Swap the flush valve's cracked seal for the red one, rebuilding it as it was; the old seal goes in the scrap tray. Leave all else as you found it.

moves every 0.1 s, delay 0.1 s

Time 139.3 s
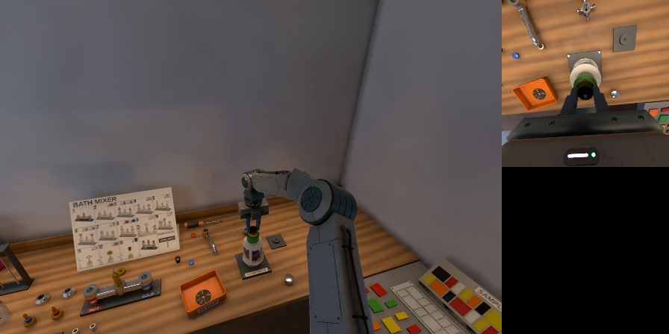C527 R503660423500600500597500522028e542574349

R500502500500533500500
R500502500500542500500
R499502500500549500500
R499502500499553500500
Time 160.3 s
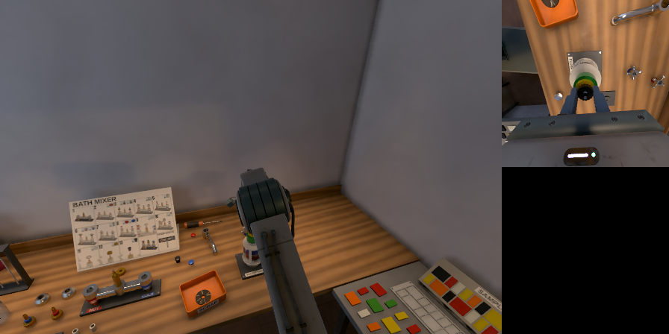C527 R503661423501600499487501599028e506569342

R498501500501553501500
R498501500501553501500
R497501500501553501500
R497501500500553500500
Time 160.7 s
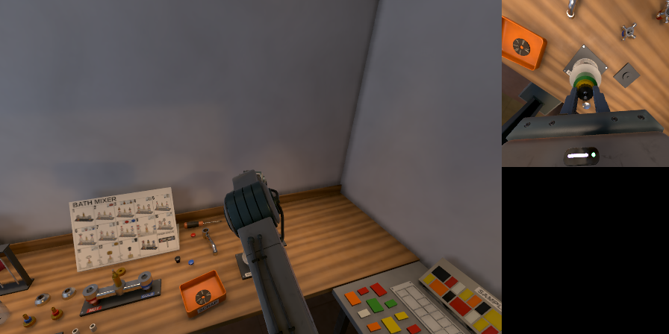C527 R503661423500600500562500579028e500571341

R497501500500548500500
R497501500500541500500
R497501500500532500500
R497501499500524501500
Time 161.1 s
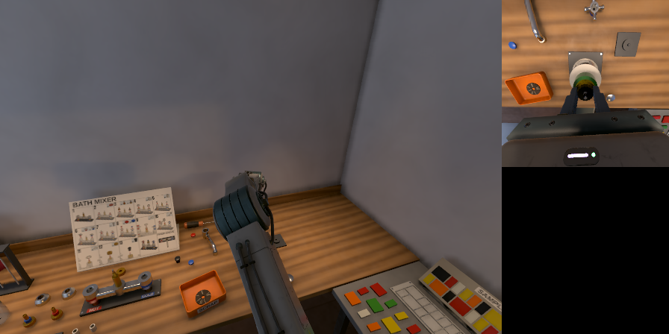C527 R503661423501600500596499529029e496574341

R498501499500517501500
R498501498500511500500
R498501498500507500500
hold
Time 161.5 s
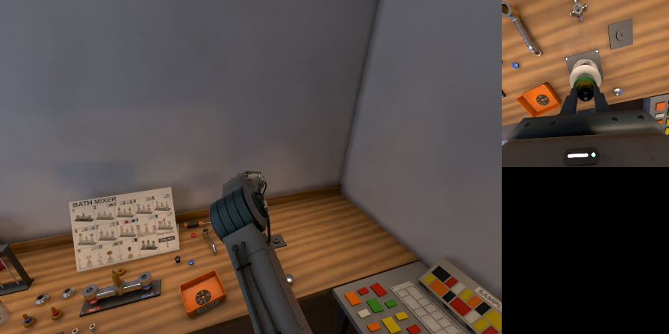C527 R503661423501600501599499513029e495574340

hold
R497501498499510501500
R497501498499518501500
R497502497499517501500e487508498
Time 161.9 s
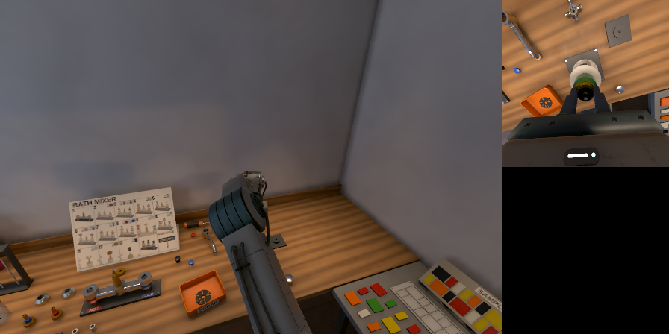C527 R503661423500600500600500499029e494575340

R497502497499511501500e481513497
R497502498499505500500
hold
hold
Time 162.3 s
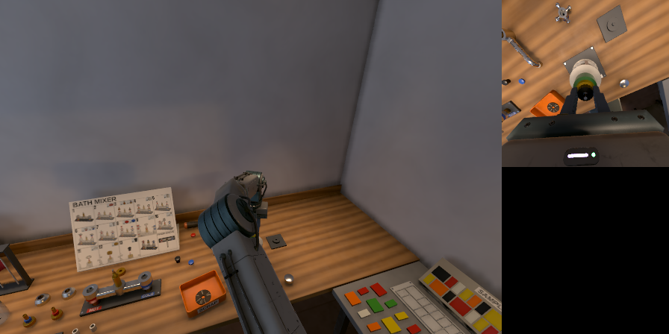C527 R503661423500600500599500489029e489578340

R497501498
R497501498500500500520
hold
hold
hold
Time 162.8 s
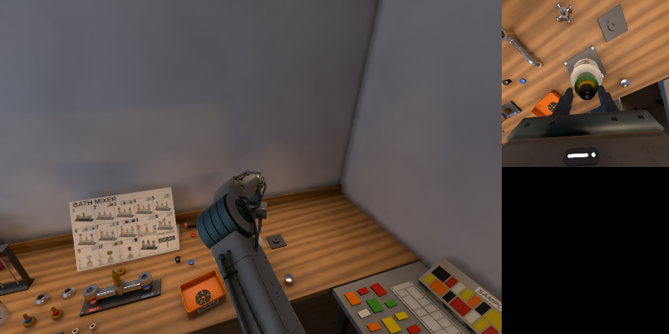C527 R503661423500600500599500489049e489578340

R501500500
R502491500500498500500
R504482498500494500500
R513480493500486500500
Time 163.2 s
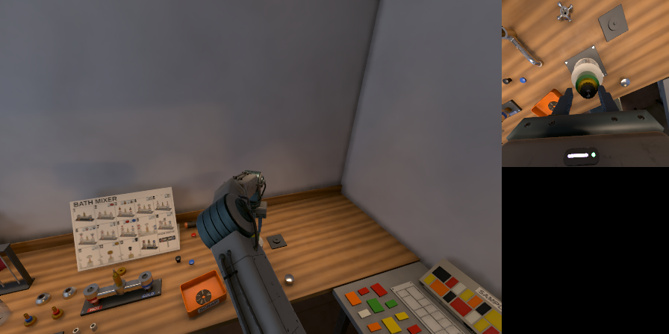C527 R504656423500600500600500493049e490576339

R521486488500476500518
R527496485500463500500
R529506484500454500500
R527512484500450500500
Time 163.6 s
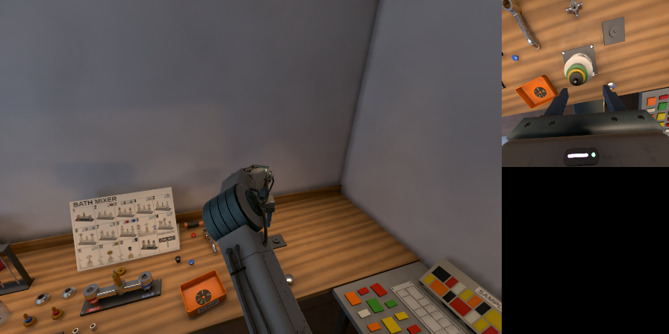C527 R512653418500600501594500534067e496566336

R525516485500449500500
R524519486500448499500
R524521487500448499500
R522523487500449500500
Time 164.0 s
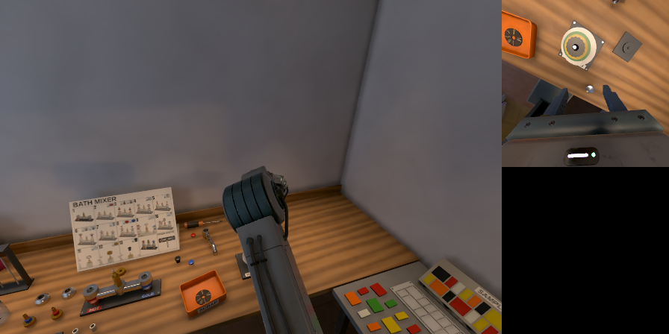C527 R524662410500600500535500594067e506561336

R521524488500449500500
R519526489500449500500
R518527490500449500500
R516529491500449499500
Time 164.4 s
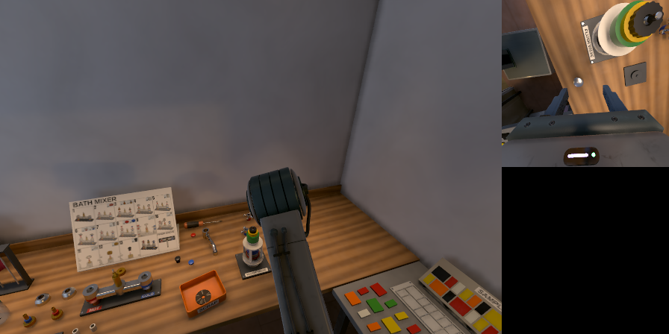C527 R533672406500600500461500592067e517560338

R514530492500449499500
R512531493500449500500
R511532493500450500500
R510535495500457500500
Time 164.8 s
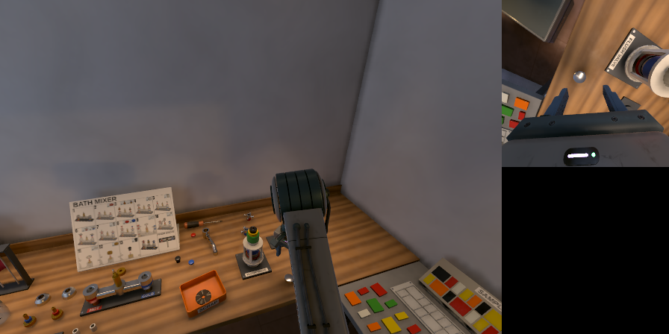C527 R538685402500600500408500539067e528564343

R507537496500466500500
R504531498500479500500
R502522499500491500500
R500513500
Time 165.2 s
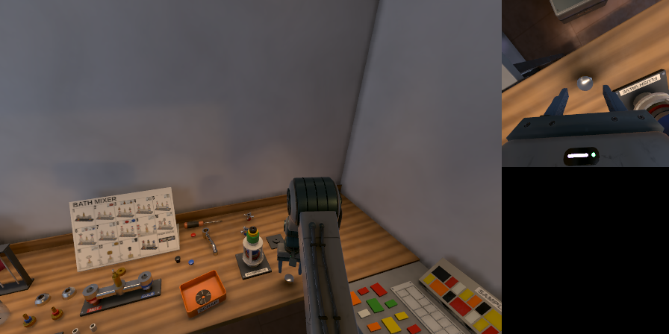C527 R540698401500600500400500506067e534571348

R500507500
R500504500
hold
hold
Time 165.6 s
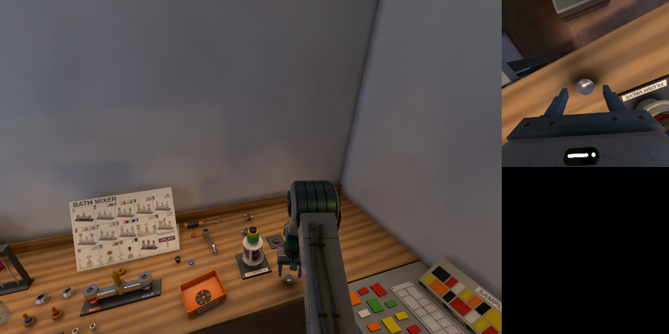C527 R540700401500600500400500506067e534572349

R500500500
hold
hold
R500509500500500500494
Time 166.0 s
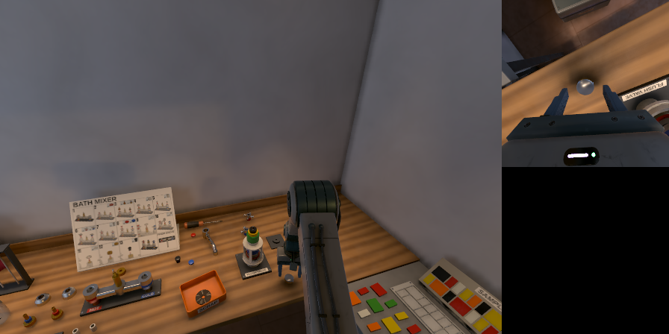C527 R540700401500600500400500506067e534572349

R500517500
R500518500
R500515500
R500510500
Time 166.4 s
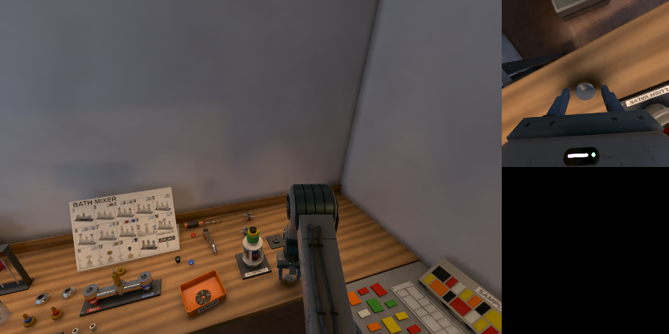C527 R540706401500600500400500506061e534576351

R500506499
R500503500
hold
hold
